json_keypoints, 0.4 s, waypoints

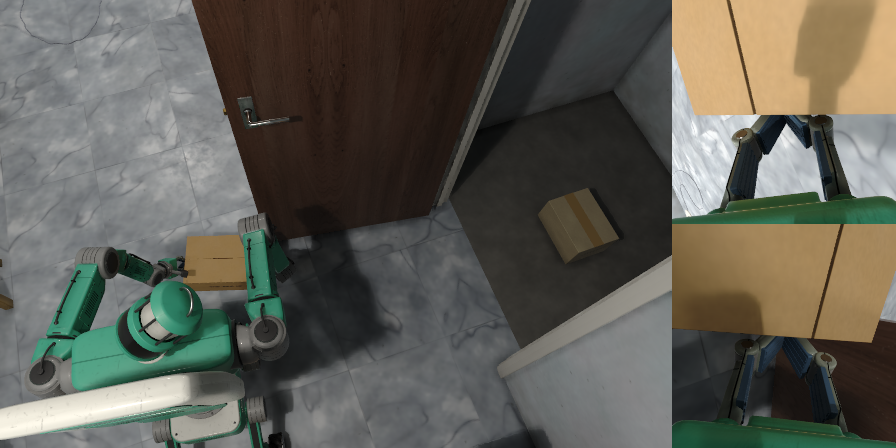R 478 -283 283, 55 28 -78, 83 -12 54, 0. L 531 52 283, 45 -41 -79, -83 11 -54, 0. Base. Camera -321 -412 2311, 41 -8 -91, -19 -98 0
{"right": {"points": [411.9, -316.3, 377.3, 470.0, -281.7, 277.7, 486.6, -284.0, 288.6]}, "left": {"points": [476.3, 101.9, 377.9, 522.5, 53.4, 277.8, 539.2, 51.1, 288.6]}, "base": [0.0, 0.0, 0.000]}

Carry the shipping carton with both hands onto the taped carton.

{"right": {"points": [415.1, -303.2, 378.4, 472.9, -265.9, 279.6, 489.5, -268.2, 290.4]}, "left": {"points": [473.2, 90.8, 377.0, 518.8, 38.9, 278.4, 535.6, 36.7, 289.4]}, "base": [-20.0, -10.8, -0.235]}
